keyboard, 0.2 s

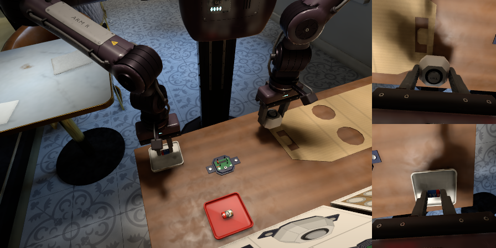R -110 501 348, 0 100 0, -97 0 -25, 26. L 223 481 435, 0 100 0, -95 0 -31, 57. Base. Camera 544, -7 75 66, 100 9 0

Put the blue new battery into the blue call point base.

R> d24 r18 s4 q1 x26 L> x10
